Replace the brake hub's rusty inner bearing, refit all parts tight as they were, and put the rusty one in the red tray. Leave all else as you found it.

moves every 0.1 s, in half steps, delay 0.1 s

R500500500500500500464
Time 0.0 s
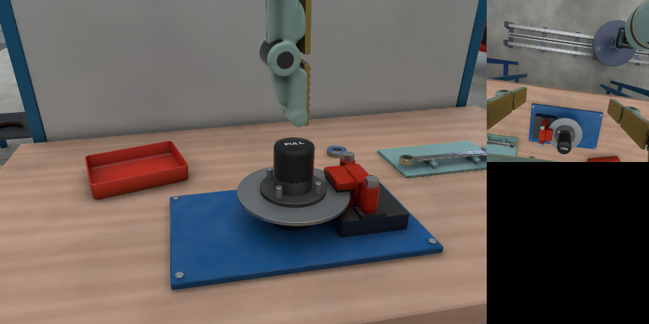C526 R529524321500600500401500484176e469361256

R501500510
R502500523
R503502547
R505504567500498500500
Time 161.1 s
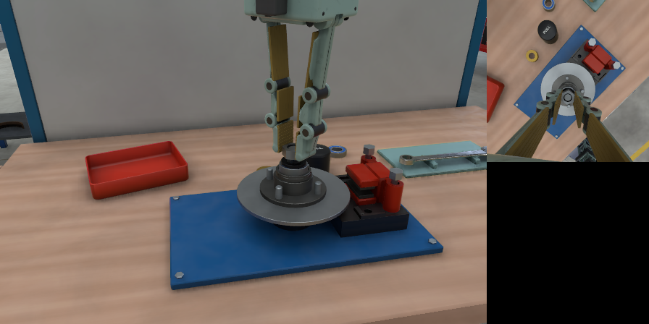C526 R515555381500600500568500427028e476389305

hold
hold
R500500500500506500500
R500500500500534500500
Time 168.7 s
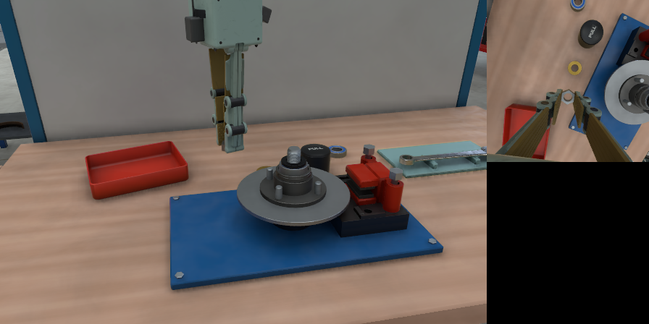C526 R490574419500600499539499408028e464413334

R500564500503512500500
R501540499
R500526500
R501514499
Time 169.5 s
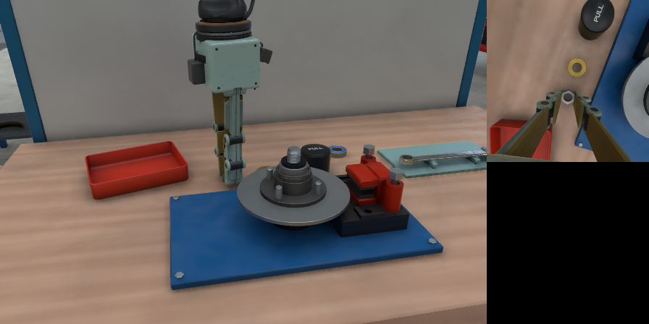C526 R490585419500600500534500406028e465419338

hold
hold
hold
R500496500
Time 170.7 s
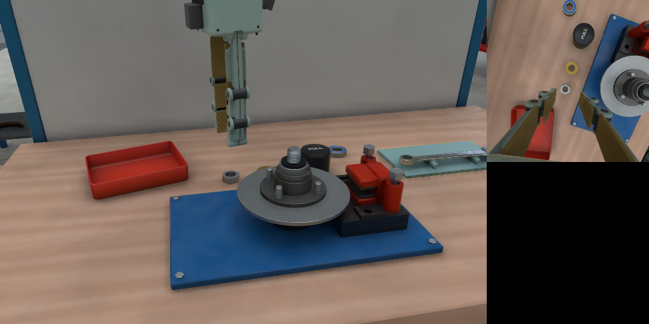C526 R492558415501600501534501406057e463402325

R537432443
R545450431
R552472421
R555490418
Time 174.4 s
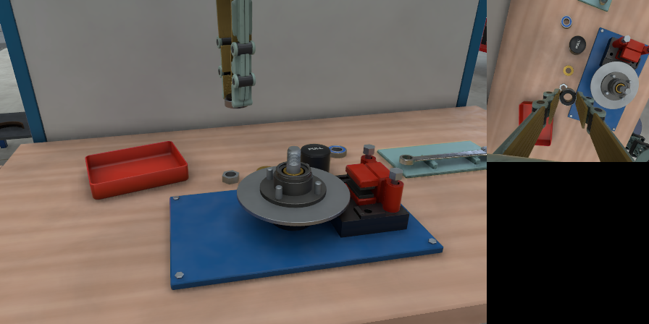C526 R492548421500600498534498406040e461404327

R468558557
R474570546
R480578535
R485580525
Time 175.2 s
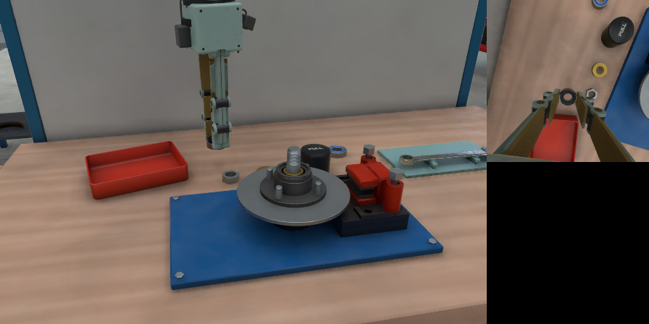C526 R483577435500600499534499406040e460425343

R500532500
R499522499
R500514497
R500508500
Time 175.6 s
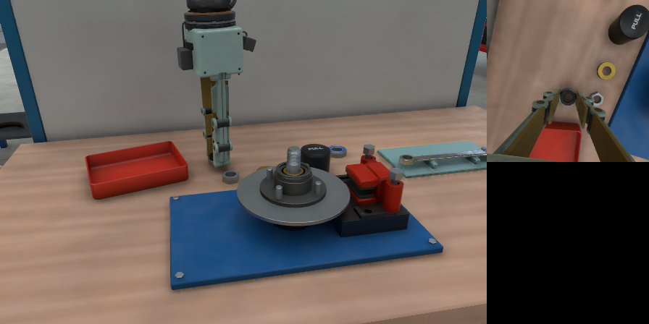C526 R483584435500600500534500406040e460427345

R500504500
R500502500
hold
hold
R500502500500500500518
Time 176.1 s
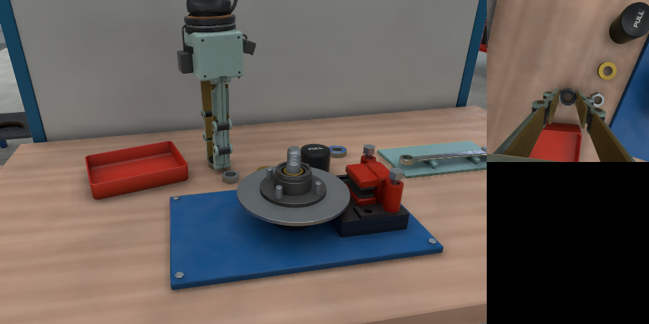C526 R483585435500600500534500406040e460428345

hold
hold
hold
R500486500
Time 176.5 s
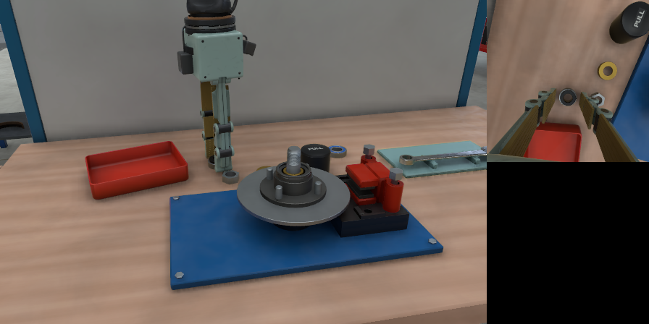C526 R483585435500600500534500406058e461428345

R500464500
R501440499500502500511
R501424499500504500500
R505414490500506500500
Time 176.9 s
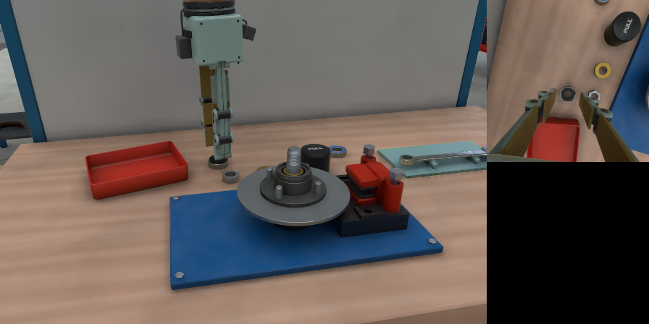C526 R484574435500600500533500406059e460421341

R511406482500506500500
R519406468499506501500
R526412454499506501500
R536430436497506500500
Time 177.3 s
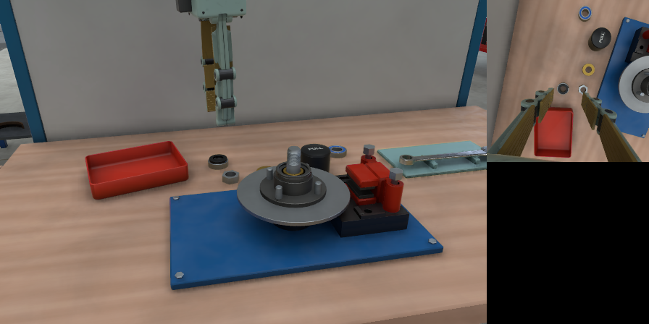C526 R487554429500600501529501404069e460408330

R545450422497506500500
R551472414497508500500
R553488410496508501500
R551496408496506501500
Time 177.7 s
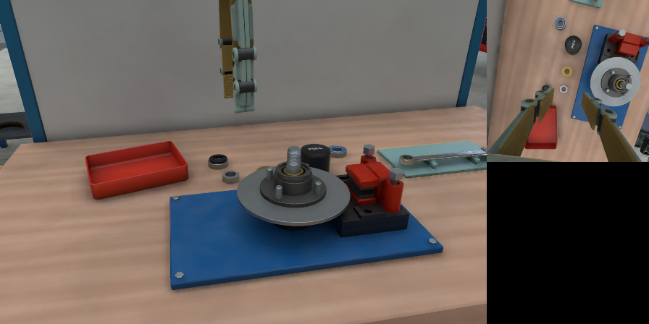C526 R497546411500600502523502403069e465396317

R554502408497506500500
R554500406497506500500
R554500408497506500500
R548508417496506498500
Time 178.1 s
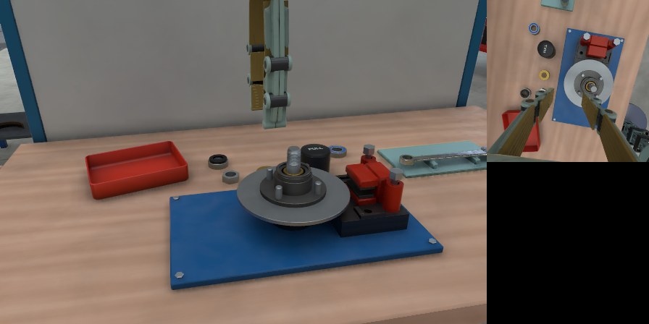C526 R509547391500600502519502402069e471388306

R539518431496506498500
R526536457496504498500
R512554481
R500568497
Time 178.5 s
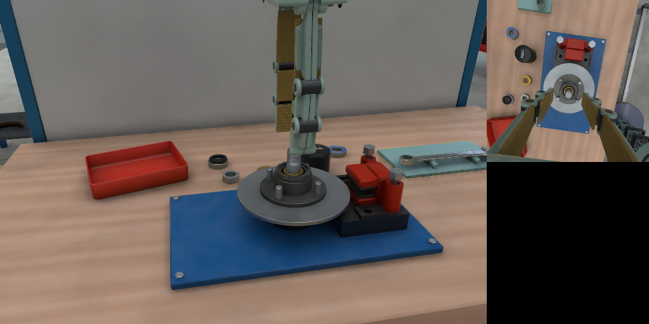C526 R515554381500600501516501401069e475388304

R499570501
R500558500
R500540500
R500522500
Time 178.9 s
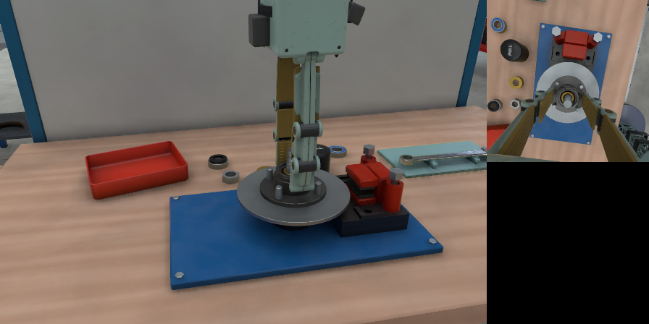C526 R515566381500600500516500401069e478394310

hold
hold
hold
hold
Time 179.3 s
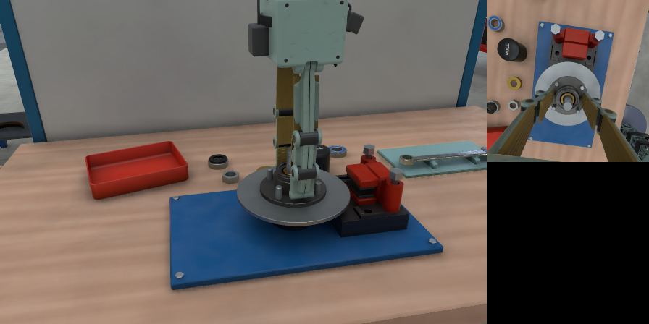C526 R515567381500600500516500401069e478395310

R500500500500502500460
R500500500500502500460
R500500500500500500460
R500500500500498500460
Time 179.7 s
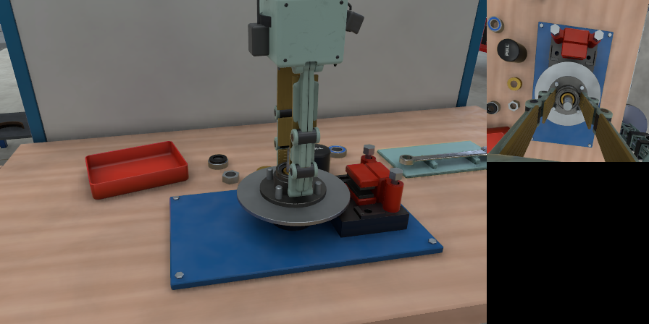C526 R515567381501600500515500401057e478395310

R499500499500500500490
R499500499500500500490
R500500500500500500490
hold
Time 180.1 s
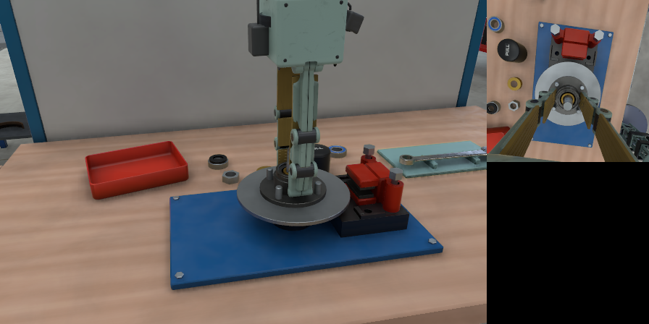C526 R515567381501600500515500401056e478395310

R500496500
R500486500
R500472500
R500454500
R500436500
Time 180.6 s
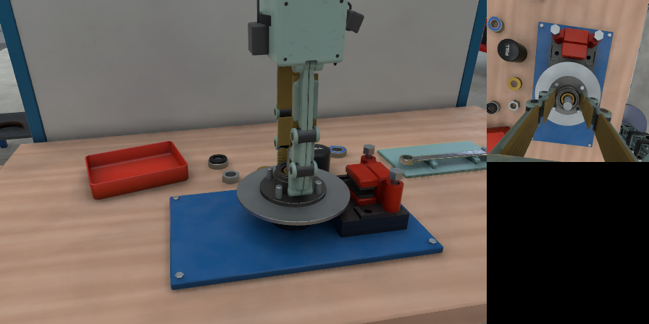C526 R515565381500600500515500401056e478394309

R500432500
R500426500
R500432500
R500434500
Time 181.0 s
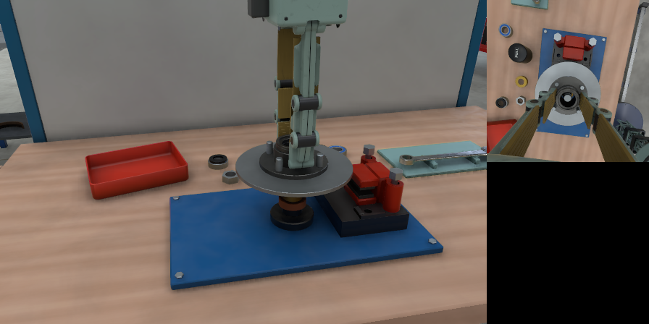C526 R515552381500600500515500401056e475388304

R500446500
R499446499
R500442500
R490448498
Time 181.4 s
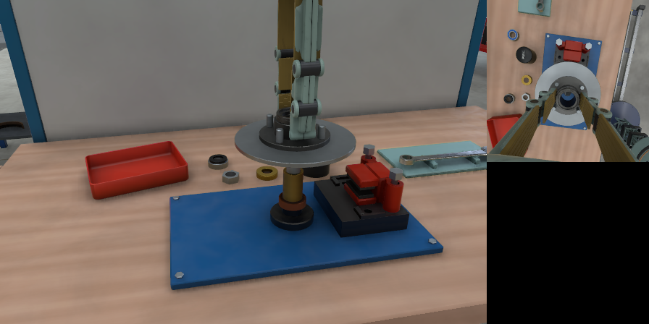C526 R515543381500600500515500401056e472384299

R473456495
R451466491
R432476489
R423484487
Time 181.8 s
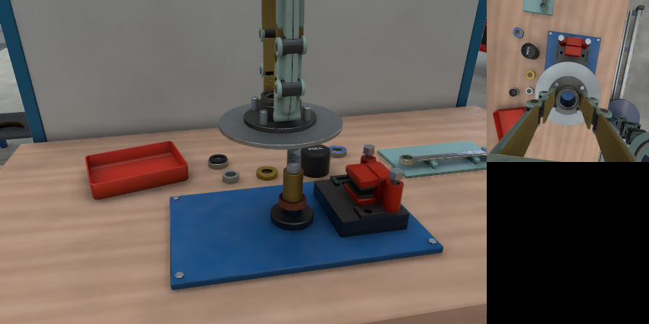C526 R506538379501600501515501401056e466379295

R418490486
R423502487
R430518486
R441536489
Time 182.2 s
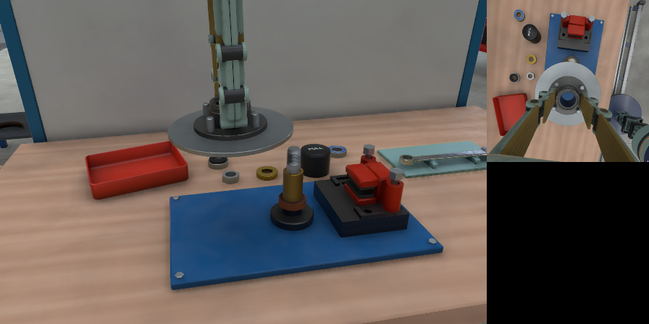C526 R489541377502600501515501401056e458376295

R455552490
R469560493
R479566495
R486564497
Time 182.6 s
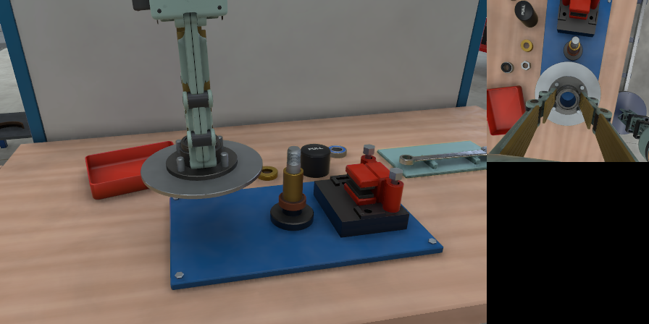C526 R481556375501600501515501401056e457381303

R492560497
R496548498
R499534499499500501500
R499522499
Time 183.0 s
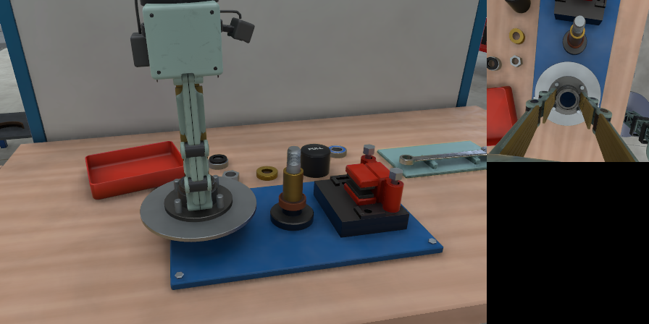C526 R480570375500600500515500401056e459388311

R500512497
R499506499
R499498499
R500492500
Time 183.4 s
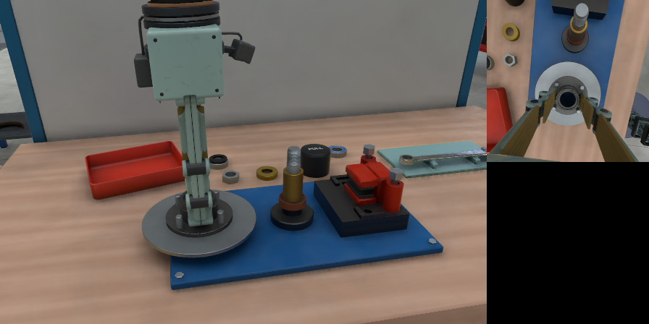C526 R480574375500600500516500401056e460391314

hold
R501492499
hold
hold
R500488500
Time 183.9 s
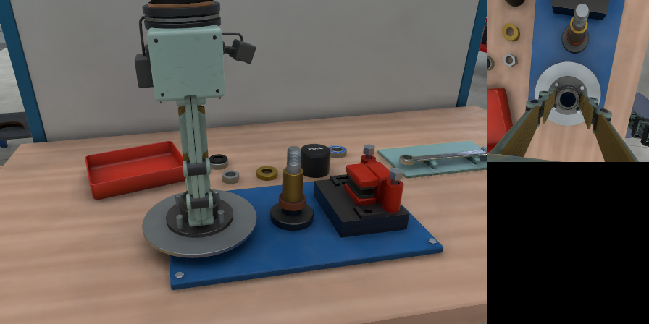C526 R480574375500600500515500401056e460391314

hold
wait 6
R500500500500500500513
hold
hold
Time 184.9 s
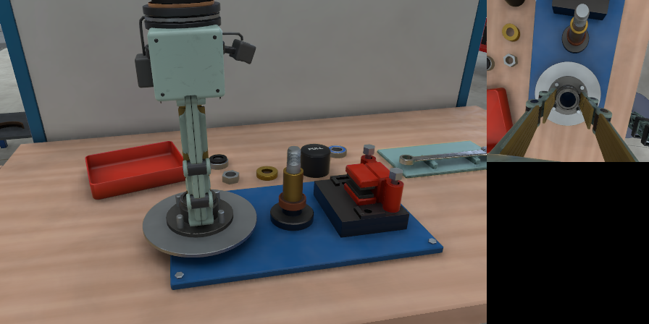C526 R480574375500600500515500401057e460391314

hold
hold
hold
R499498499
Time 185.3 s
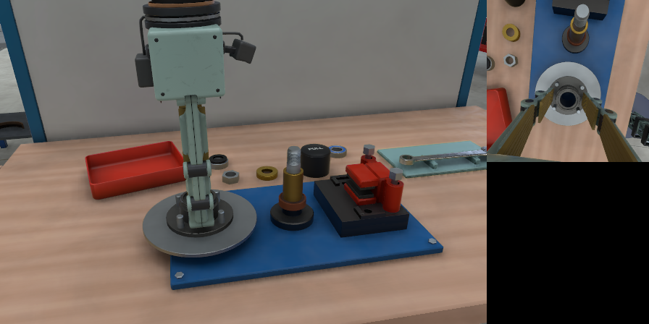C526 R480574375500600500515500401069e460391314

R499488499
R499476499
R500458500
R500444500500500500476
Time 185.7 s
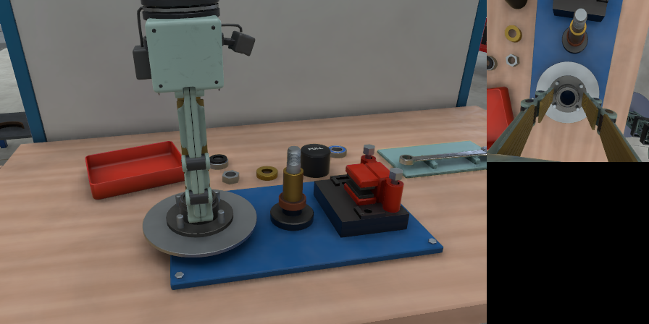C526 R480569375500600500515500401069e459388311

R504430499
R513424502
R534422507
R556428510
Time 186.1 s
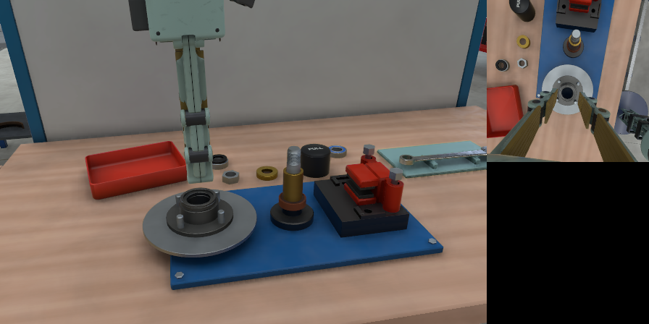C526 R483553376501600501516501401045e457380301

R579452511
R593478514
R601496518
R600504516
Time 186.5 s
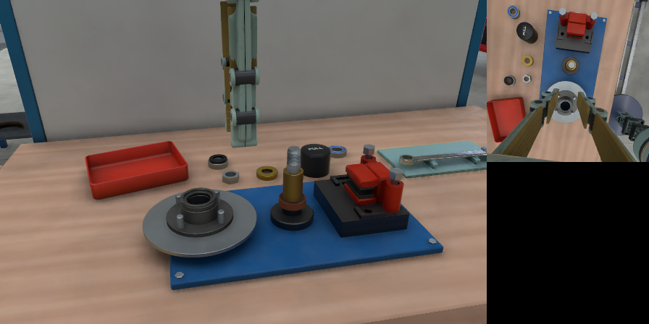C526 R501546379499600500516500401046e466382299

R583514513
R562528511
R532548505
R513566502
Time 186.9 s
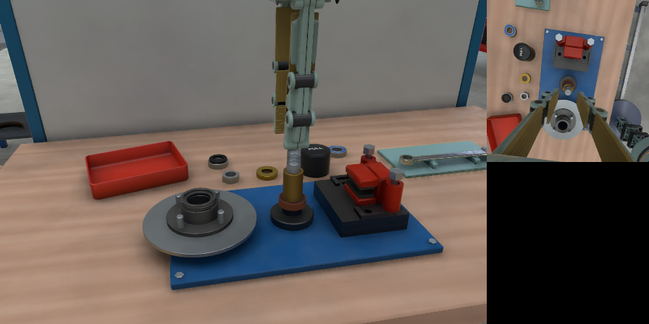C526 R515552381499600500515500401045e475388304

R500574500
R500568500
R500548500
R500530500
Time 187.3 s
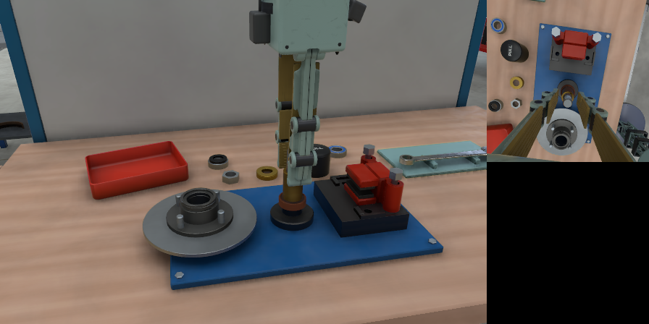C526 R515566381500600500515500401046e478394310

R499512499
hold
hold
R500498500500500500480
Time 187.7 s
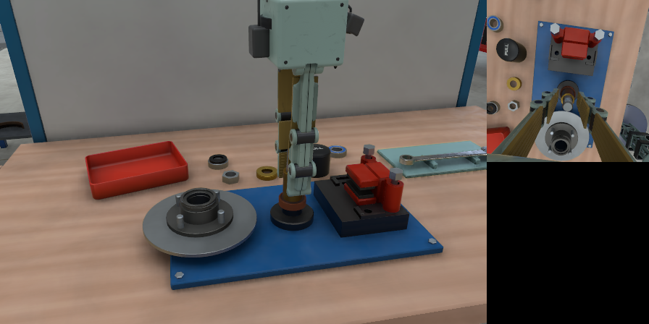C526 R515567381500600500515500401045e478395311

R500500500
hold
hold
hold
hold
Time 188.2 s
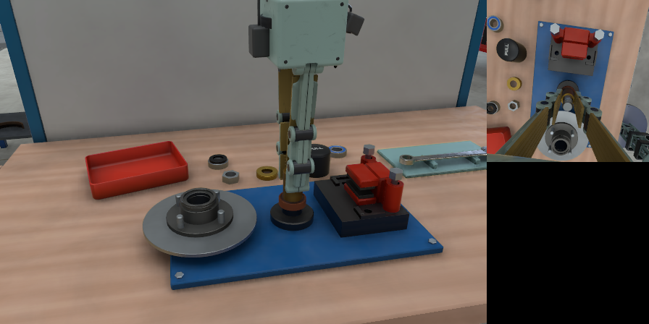C526 R515567381500600500515500401029e479395311

hold
R500492500500500500495
R500480500
R500462500
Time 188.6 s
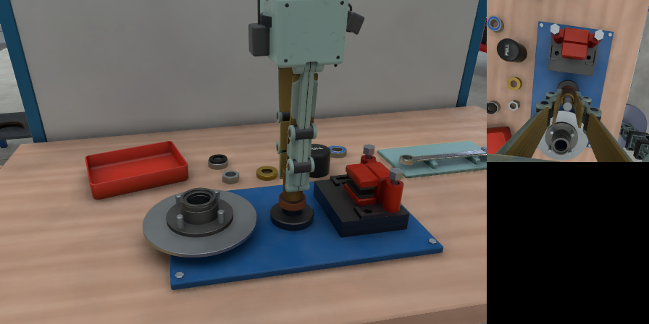C526 R515566381500600500515500401029e478394310

R500446500
R500438500
R500438500
R500440500
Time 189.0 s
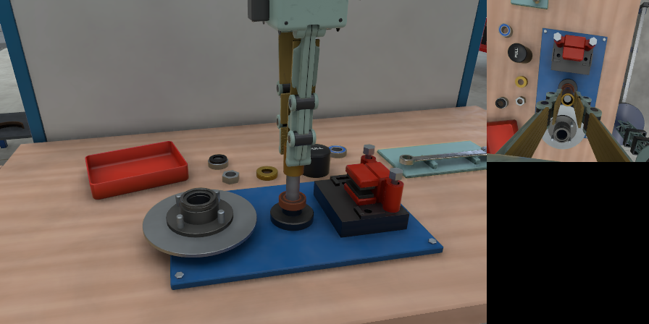C526 R515554381500600501515501401029e475388304

R500438500
R498448521
R496462548
R493494572
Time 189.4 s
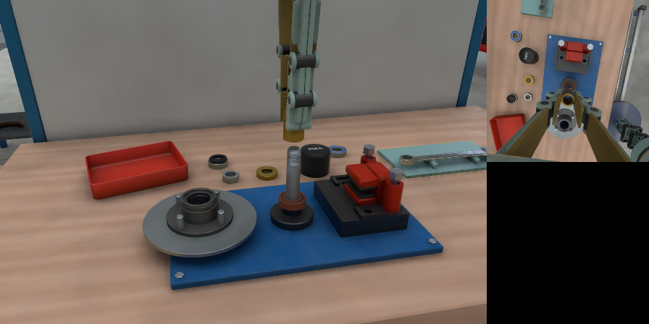C526 R514542385500600500515500401029e472385302

R493528578
R495564568
R496590545
R499602523
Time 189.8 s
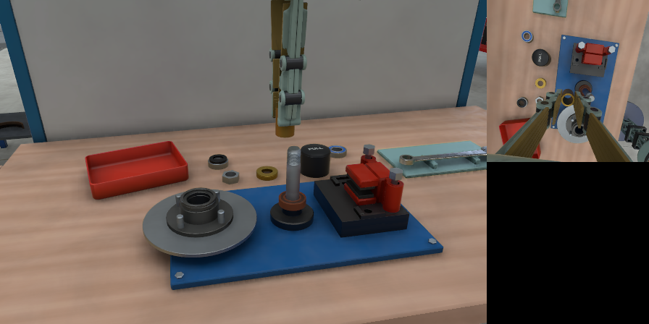C526 R513554399500600498515498401029e474397315

R500602511
R498590504
R500570500
R501546499
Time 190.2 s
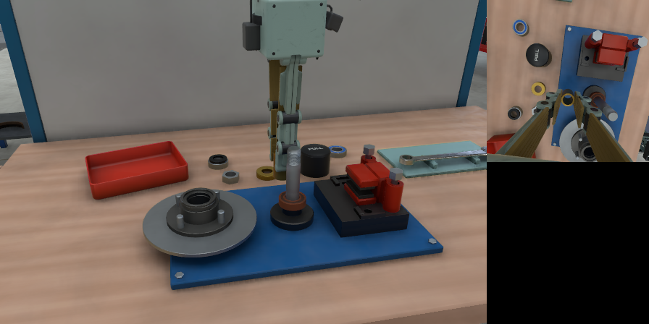C526 R513573401500600500515500401029e478407323

R501530499
R500518500
R500510500
R499504499
